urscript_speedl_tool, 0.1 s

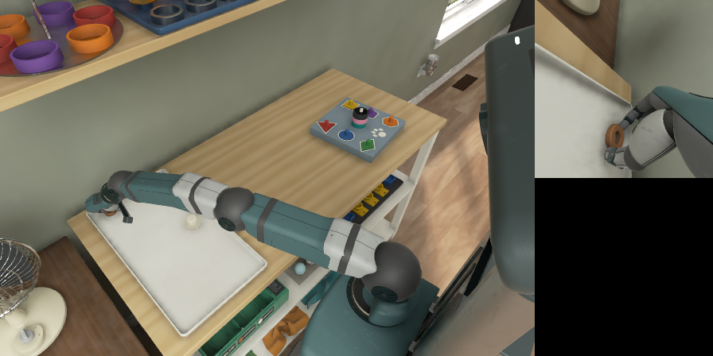R -516 879 713, -5 89 46, -99 0 -12, 20, tips 15 22 124, 15 69 125, 6 44 73. Base. Camera 898, -1 72 69, 100 2 0

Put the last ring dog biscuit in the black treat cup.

speedl(in_tool([-0.057, -0.086, -0.049, 0.04, 0.00, 0.07]), a=5)
rq_move(245)
set_thumb([0.000, 0.010, 0.000])
set_index([-0.001, -0.012, 0.010])
set_middle([0.000, 0.001, -0.013])
set_base([0.000, 0.000, 0.00])
